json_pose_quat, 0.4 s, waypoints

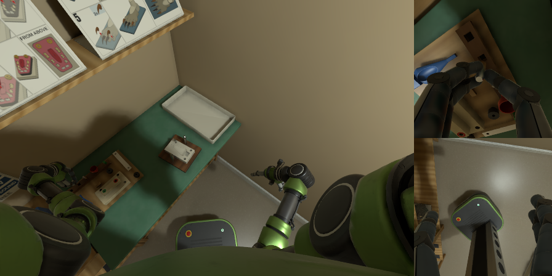R 326 -330 108, 6 -4 -100, -54 -84 0, 126, tips 0 -75 146, 12 74 147, -12 74 147. L 425 663 84, -5 0 -100, 99 14 -5, 0, tips 0 9 145, 12 -9 147, -12 -7 147. Base. Camera 100 -3 970, 50 -5 -86, -9 -100 0
{"right": {"position": [0.326, -0.330, 0.108], "rotation": [0.011, 0.959, -0.280, 0.033], "gripper": 0.126, "thumb": [0.000, -0.075, 0.146], "index": [0.012, 0.074, 0.147], "middle": [-0.012, 0.074, 0.147]}, "left": {"position": [0.425, 0.663, 0.084], "rotation": [0.020, -0.655, -0.755, 0.018], "gripper": 0.000, "thumb": [0.000, 0.009, 0.145], "index": [0.012, -0.009, 0.147], "middle": [-0.012, -0.007, 0.147]}, "base": [0.000, 0.000, 0.000]}

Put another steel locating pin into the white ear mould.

{"right": {"rotation": [0.009, 0.961, -0.276, 0.031]}, "left": {"position": [0.449, 0.558, 0.141], "rotation": [0.015, -0.707, -0.690, -0.157], "thumb": [0.000, 0.005, 0.144], "index": [0.012, -0.005, 0.145], "middle": [-0.012, -0.005, 0.146]}}
